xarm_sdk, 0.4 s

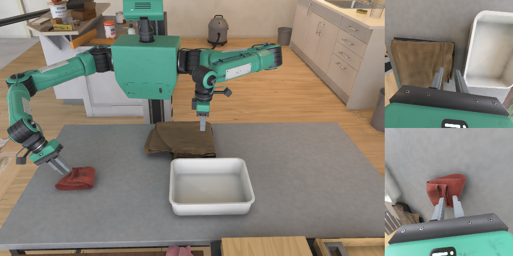R 698 -210 59, -2 52 -85, 4 -85 -52, 20. L 527 310 182, 0 0 -100, 100 0 0, 29. Base. Camera 1509 338 815, -83 -6 -55, -8 100 1
right.set_servo_cartesian([697.9, -210.2, 58.9, -148.5, -0.1, 2.7])
right.set_gripper_position(157)
left.set_servo_cartesian([527.2, 310.1, 181.8, -179.9, 0.1, 89.9])
left.set_gripper_position(227)
base.move(0.0, 0.0, 0.0)

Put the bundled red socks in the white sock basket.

right.set_servo_cartesian([697.2, -219.8, 74.2, -153.1, 0.4, 0.4])
right.set_gripper_position(196)
left.set_servo_cartesian([527.1, 310.4, 181.7, -180.0, 0.1, 89.9])
base.move(-0.1, 0.1, 0.0)
